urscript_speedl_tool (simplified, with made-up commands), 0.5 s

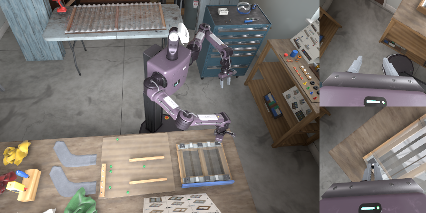R 469 1302 609, 18 98 -7, -43 1 -90, 8. L 573 1200 1073, 19 93 -32, -87 1 -50, 62. Base. Camera 1404, 1 82 58, 100 -2 0

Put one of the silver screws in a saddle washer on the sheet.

right: speedl(in_tool([-0.004, -0.001, 0.012, 0.00, 0.00, 0.00]), a=5)
right: rq_move(255)
left: speedl(in_tool([0.000, 0.000, 0.000, 0.00, 0.00, 0.00]), a=5)
left: rq_move(111)
set_base([0.000, 0.000, 0.000])
